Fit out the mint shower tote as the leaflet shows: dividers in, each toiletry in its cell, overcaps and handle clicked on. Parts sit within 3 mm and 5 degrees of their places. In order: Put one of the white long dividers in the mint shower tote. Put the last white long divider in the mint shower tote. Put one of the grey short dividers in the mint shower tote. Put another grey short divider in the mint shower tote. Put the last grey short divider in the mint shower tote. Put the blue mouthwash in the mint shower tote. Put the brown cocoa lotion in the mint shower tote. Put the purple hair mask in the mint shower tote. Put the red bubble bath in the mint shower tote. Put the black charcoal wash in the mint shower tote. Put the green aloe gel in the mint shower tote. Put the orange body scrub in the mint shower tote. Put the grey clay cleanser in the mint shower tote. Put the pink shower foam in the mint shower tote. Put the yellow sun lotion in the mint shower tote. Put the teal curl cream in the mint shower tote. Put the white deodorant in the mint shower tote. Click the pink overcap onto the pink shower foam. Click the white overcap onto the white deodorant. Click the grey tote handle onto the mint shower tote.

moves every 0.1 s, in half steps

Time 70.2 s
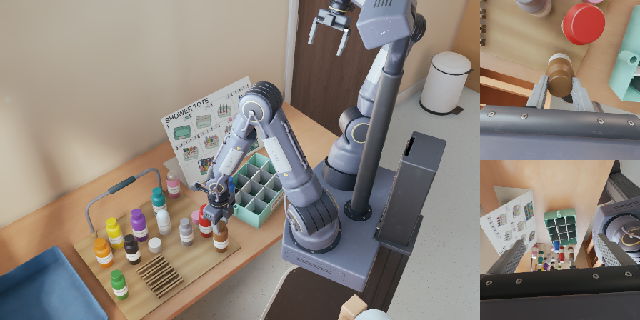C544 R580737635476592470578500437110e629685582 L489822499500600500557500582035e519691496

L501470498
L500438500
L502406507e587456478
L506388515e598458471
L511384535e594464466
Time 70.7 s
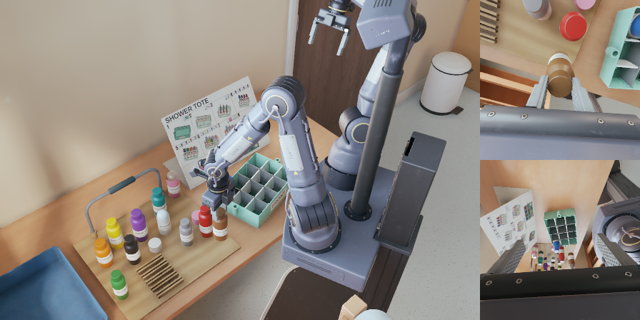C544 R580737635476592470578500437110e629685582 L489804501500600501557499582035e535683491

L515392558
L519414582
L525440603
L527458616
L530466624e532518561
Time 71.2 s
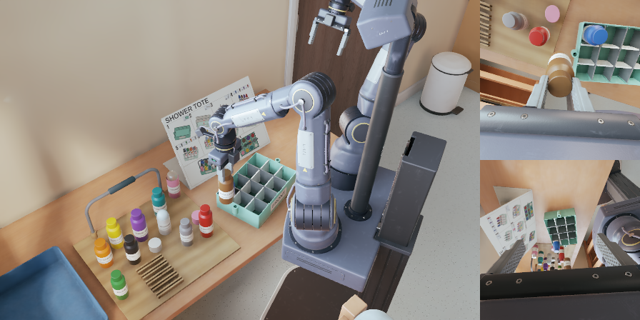C544 R580737635476592470578500437110e629685582 L494783525500600500556500583035e551681493

L531474622
L529478621
L527488614
L525498603
L518514573
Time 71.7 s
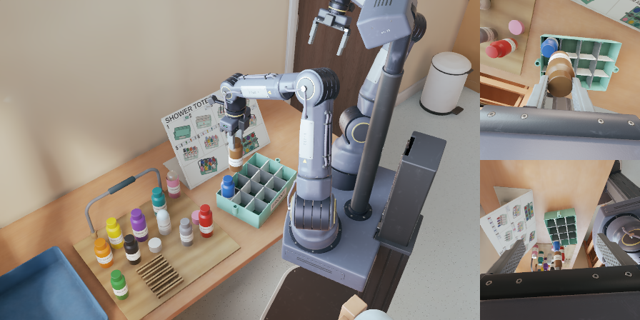C544 R580737635476592470578500437110e629685582 L502779557500600500556500583035e555688510

L511526542e504526539
L504520514
L501506503
hold
hold
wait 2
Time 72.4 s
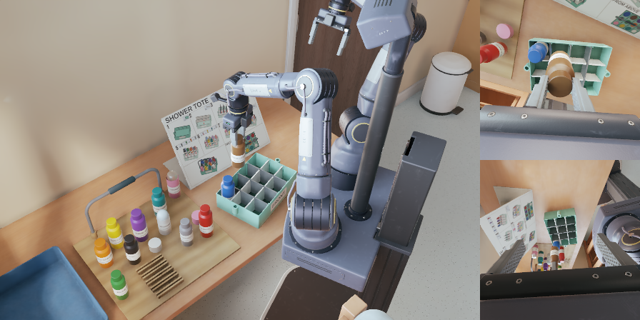C544 R580737635476592470578500437110e629685582 L503783563500600500557500583035e556691515

hold
L499496496
hold
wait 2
L503526497
L503556497
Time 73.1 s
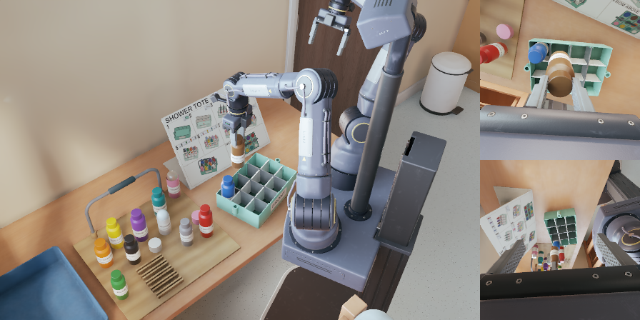C544 R580737635476592470578500437110e629685582 L503785563500600500557500582035e555692515

L503580499
L501592498
L501598496
L501594496e483542545
L501582496
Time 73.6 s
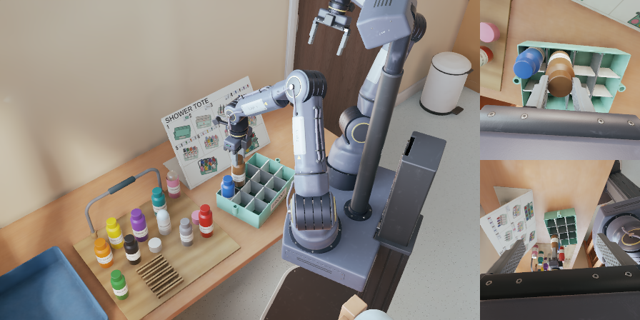C544 R580737635476592470578500437110e629685582 L503810563500600500557500582035e550701526

L501568496
L501548498
L501532498500500500510
L501516496
hold
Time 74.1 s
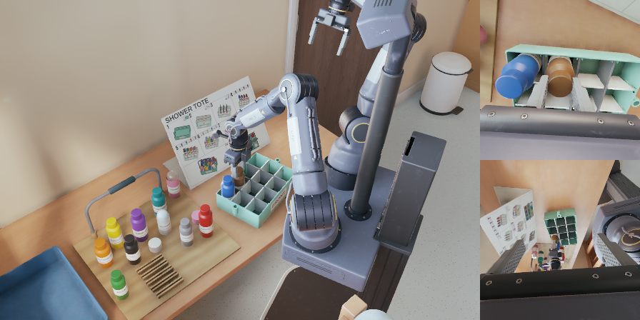C544 R580737635476592470578500437110e629685582 L503822563500600500556500583035e547707531

hold
hold
L501498498
hold
hold
hold
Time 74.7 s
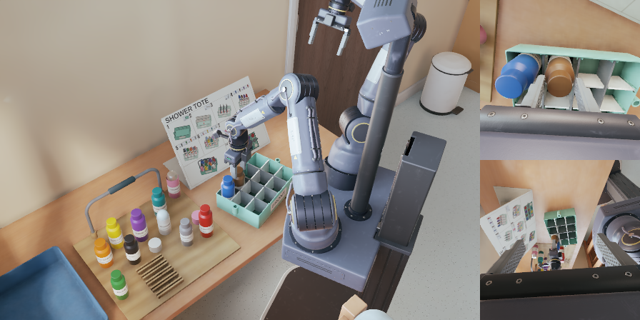C544 R580737635476592470578500437110e629685582 L503822563500600500557500583045e547707531

L501468498
L494438494
L468426477501500503500
L436432458503500503510
L408454442503498503500e456478468
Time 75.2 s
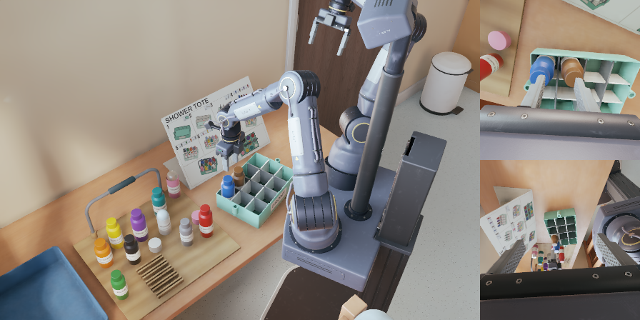C544 R580737635476592470578500437110e629685582 L494807557499600502557499582046e546699523

L393480435503498505500
L388492431503500505500
L390494432503500505500
L389496429503500505500
L389498429503500505500e427514473
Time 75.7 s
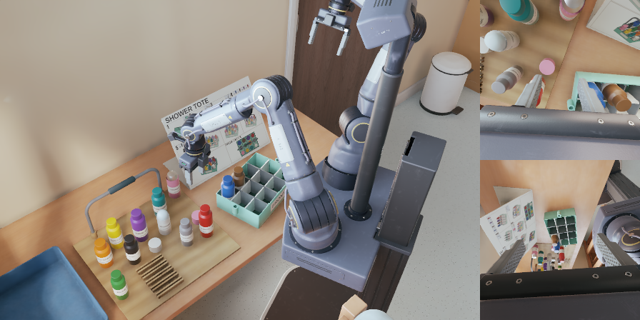C544 R580737635476592470578500437110e629685582 L463805538494600504556500583055e527699516

L388500431504500506500e429520474
L390500432504500506500
L389500429503500505500
L387502429503500505500
L393504435503500505500
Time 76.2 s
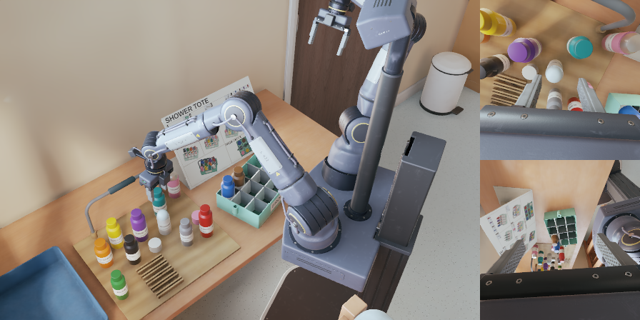C544 R580737635476592470578500437110e629685582 L433806520491599507556500583055e506706507

L401504437504500508500
L425502452
L446500465
L474500483
L494498494e497506503
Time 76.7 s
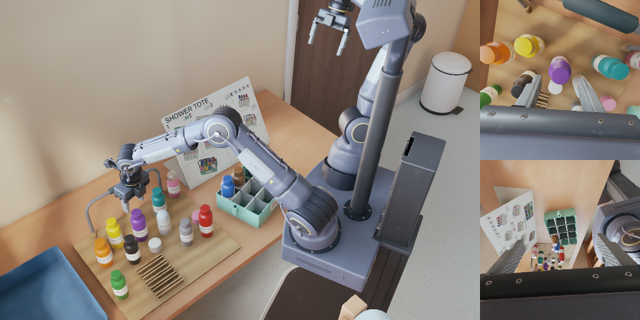C544 R580737635476592470578500437110e629685582 L418807510488599508556500583055e494713500

Le502502507
hold
L501506498
L501530498
L503556499
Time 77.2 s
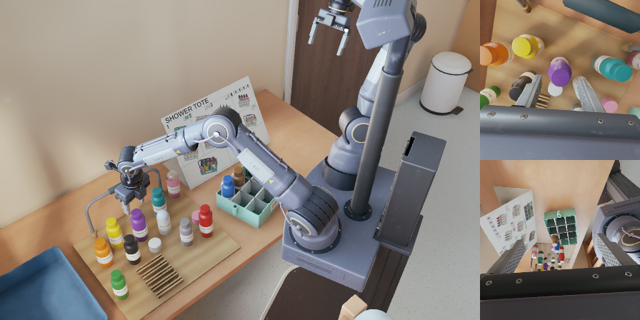C544 R580737635476592470578500437110e629685582 L418811511488599508556500583055e494715500

L503564499
L501556496502500501468
L501530496
hold
L502498501
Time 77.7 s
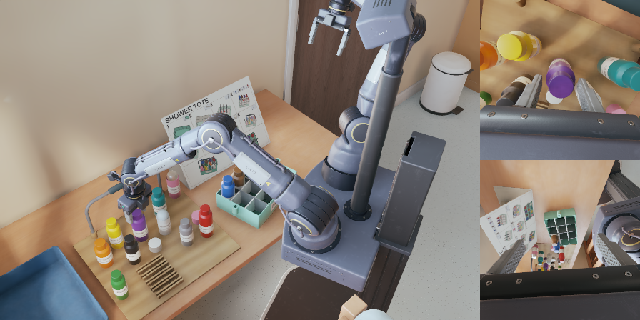C544 R580737635476592470578500437110e629685582 L418821510488599509556500583046e491720501

hold
hold
hold
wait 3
L501468498
L503432499
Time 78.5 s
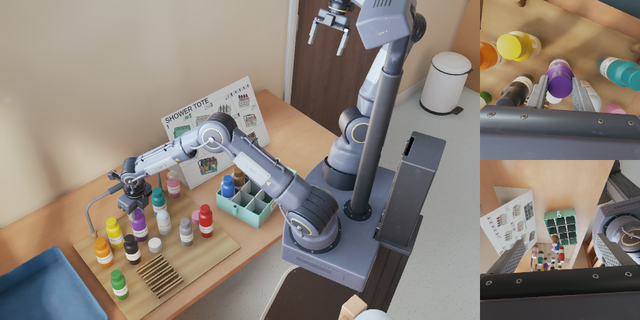C544 R580737635476592470578500437110e629685582 L418819511488599509556500583035e491719501

L509398503e536452499
L522380511
L538374525
L556386535
L576410551
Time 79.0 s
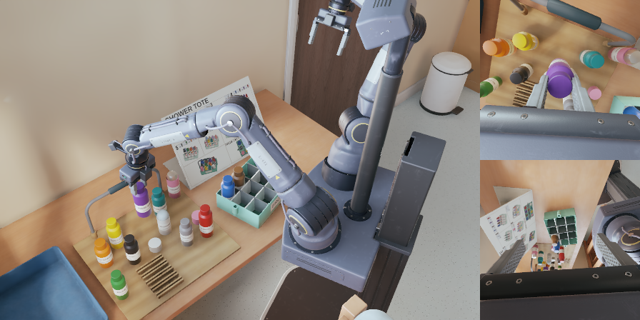C544 R580737635476592470578500437110e629685582 L425789516487599509556500583035e505703500

L593434563e582448519
L607460571
L613480573
L613492573
L611496573
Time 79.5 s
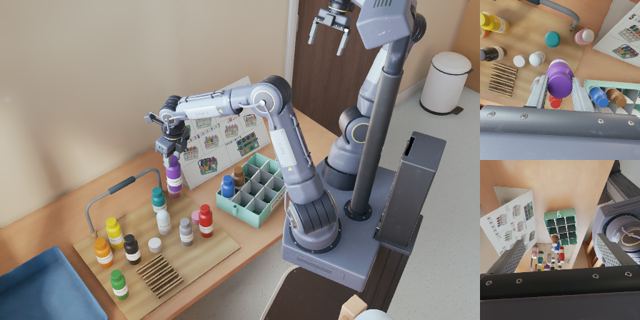C544 R580737635476592470578500437110e629685582 L453780535487599509556500583035e528691505

L611498573e576488525
L614500576
L611500573
L609500572
L611502573
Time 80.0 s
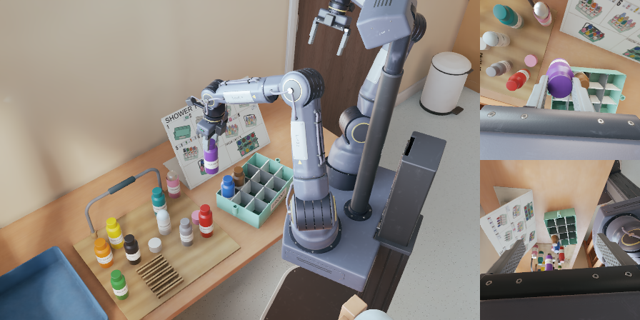C544 R580737635476592470578500437110e629685582 L482780556487599509556500583035e548689510

L609502570e570512525
L609502570
L599502564
L578500551
L553500532
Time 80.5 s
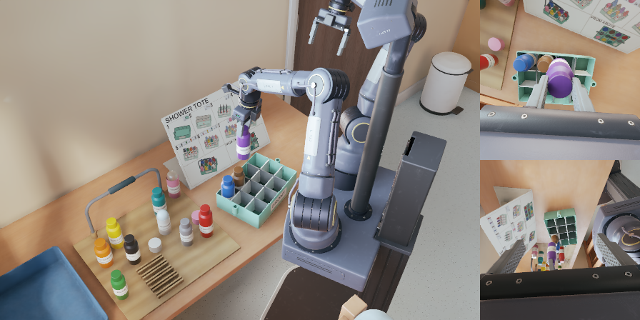C544 R580737635476592470578500437110e629685582 L509781574487599508556500583035e564692516

L527498515
L508498503
hold
hold
L503524499
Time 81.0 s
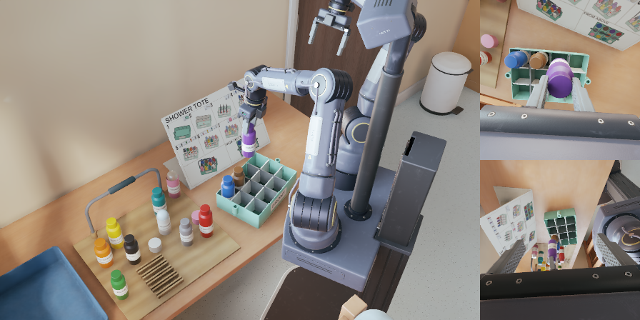C544 R580737635476592470578500437110e629685582 L512782577488599509556500583035e566693516

L503556499
L501580498e498530537
L501592498
L501598496
L502598494
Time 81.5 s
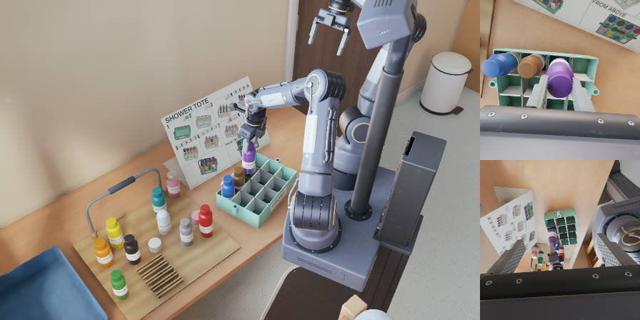C544 R580737635476592470578500437110e629685582 L512806577488599509556500583035e564700525

L501580496
L501566496
L501548496
L501534496500500500510
L501516498
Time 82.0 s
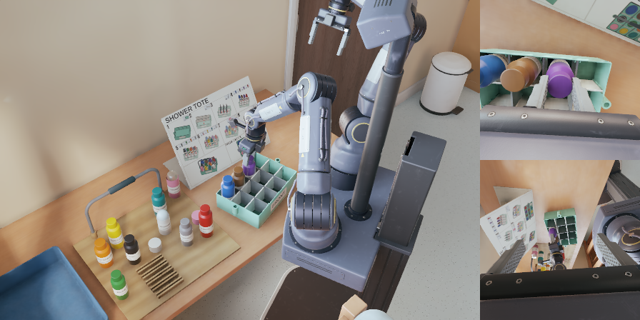C544 R580737635476592470578500437110e629685582 L512821577488599508556500583035e560708533

L501502498
hold
hold
hold
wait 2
L501468498
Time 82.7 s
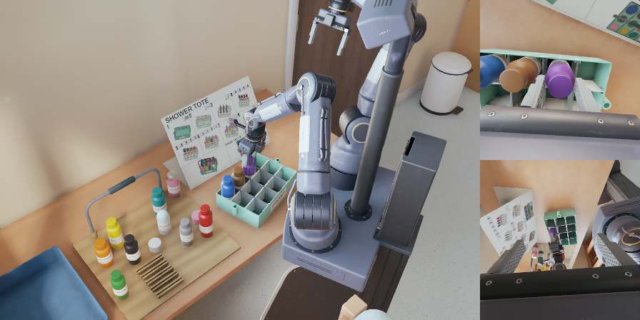C544 R580737635476592470578500437110e629685582 L512821577488599508556500583045e559708533

L497438491e516472476
L480426464499500497500
L461430432497500497509
L443454405496500494500
L435480390496500494500
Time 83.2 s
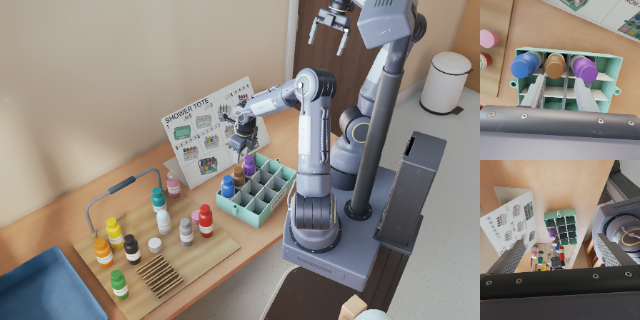C544 R580737635476592470578500437110e629685582 L503805561491599507557500582045e556696522

L431494384496500494500e438472458
L433498385494500494500e439480461
L433500385494500494500e435484461
L433502385496500492500e433488461
L437504391496500494500e436494464
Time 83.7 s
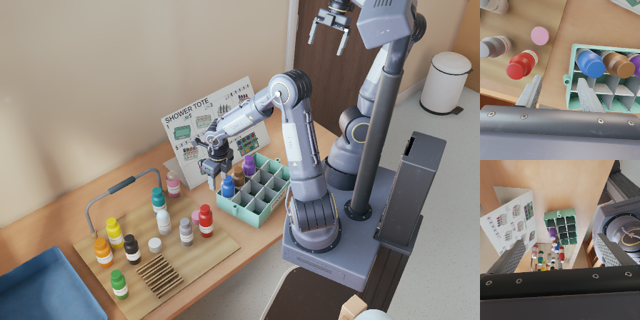C544 R580737635476592470578500437110e629685582 L484805530497600503557499582054e538690510

L443506399496500494500e442498466
L454504422495498496500e454502474
L466502442e468504483
L484500472498500499500e485502493
L496500488e496502499
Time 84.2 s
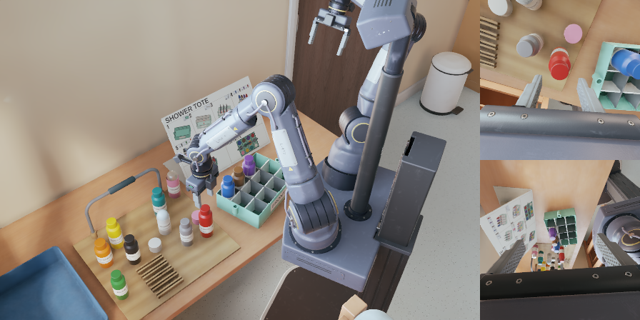C544 R580737635476592470578500437110e629685582 L475806515500600500556500583054e527690503

Le499502502
hold
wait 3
L500498500
hold
L503500499
